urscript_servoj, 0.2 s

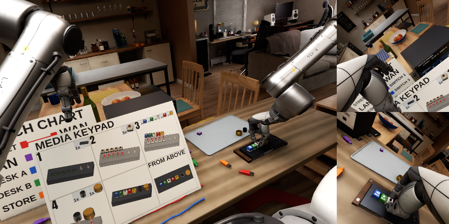R joints 127 57 -118 132 -113 55 -74, 483 -125 46, 0 0 -100, 100 4 0, 3, tips 16 36 134, 17 63 135, 7 48 68, -11 46 61. L joints 62 91 -13 111 92 -100 38, 534 453 333, 0 0 -100, -100 0 0, 104, tips 9 10 133, 25 -112 135, 7 -113 135, -11 -113 131. Torso joints 540. Base. Camera -8 359 516, 86 -26 -43, -34 -93 -13
servoj([2.2134, 0.9913, -2.0547, 2.3000, -1.9755, 0.9640, -1.2880]) # right
rq_move(247) # right
set_thumb([0.016, 0.036, 0.134]) # right
set_index([0.017, 0.063, 0.135]) # right
set_middle([0.007, 0.048, 0.068]) # right
set_ring([-0.011, 0.046, 0.061]) # right
servoj([1.0858, 1.5809, -0.2235, 1.9344, 1.6095, -1.7495, 0.6655]) # left
rq_move(0) # left
set_thumb([0.009, 0.010, 0.133]) # left
set_index([0.025, -0.112, 0.135]) # left
set_middle([0.007, -0.113, 0.135]) # left
set_ring([-0.011, -0.113, 0.131]) # left
set_torso([0.540])
set_base([0.000, 0.000, 0.0000])

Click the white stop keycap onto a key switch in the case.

servoj([2.1928, 0.9803, -2.0534, 2.3038, -2.0027, 0.9700, -1.2639]) # right
rq_move(255) # right
set_thumb([0.017, 0.047, 0.131]) # right
set_index([0.019, 0.053, 0.132]) # right
set_ring([-0.011, 0.045, 0.061]) # right
servoj([1.0875, 1.5786, -0.2259, 1.9326, 1.6076, -1.7503, 0.6649]) # left
